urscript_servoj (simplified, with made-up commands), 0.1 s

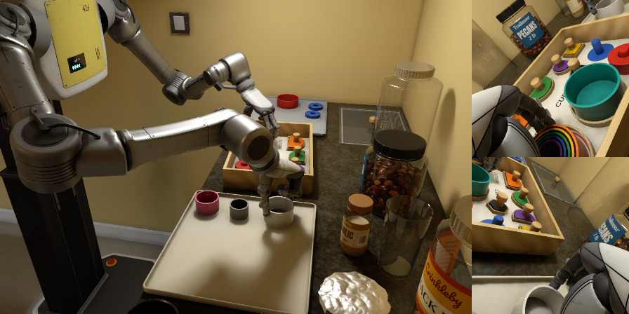R joints 50 51 -54 92 74 -51 -7, 708 -211 49, 0 0 -100, 62 79 0, 43, tips 12 9 134, 17 90 135, 7 47 78, -11 43 69. L joints 21 27 -28 118 25 -83 20, 593 166 40, 0 0 -100, -90 43 0, 77, tips 11 -2 134, 26 -95 136, 7 -96 135, -11 -46 61. Torso joints 864. Base. Camera 783 -948 573, -20 85 -48, 97 22 -1
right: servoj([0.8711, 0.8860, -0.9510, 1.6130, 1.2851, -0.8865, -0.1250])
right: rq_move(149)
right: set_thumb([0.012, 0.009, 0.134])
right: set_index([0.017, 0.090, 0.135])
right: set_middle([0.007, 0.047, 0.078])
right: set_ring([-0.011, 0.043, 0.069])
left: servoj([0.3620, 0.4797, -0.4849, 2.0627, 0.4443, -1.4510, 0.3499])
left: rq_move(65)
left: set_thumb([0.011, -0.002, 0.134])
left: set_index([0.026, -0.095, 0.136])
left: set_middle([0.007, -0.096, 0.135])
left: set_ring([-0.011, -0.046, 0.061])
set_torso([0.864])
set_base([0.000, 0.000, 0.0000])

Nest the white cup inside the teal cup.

right: servoj([0.8736, 0.8887, -0.9493, 1.6173, 1.2866, -0.8898, -0.1221])
right: rq_move(185)
right: set_thumb([0.012, 0.016, 0.134])
right: set_index([0.017, 0.083, 0.135])
right: set_middle([0.007, 0.047, 0.076])
right: set_ring([-0.011, 0.043, 0.066])
left: servoj([0.3654, 0.4812, -0.4825, 2.0679, 0.4481, -1.4582, 0.3520])
left: rq_move(47)
left: set_thumb([0.010, 0.001, 0.134])
left: set_index([0.026, -0.100, 0.136])
left: set_middle([0.007, -0.100, 0.135])
left: set_ring([-0.011, -0.045, 0.065])
set_base([0.000, 0.000, -0.0004])
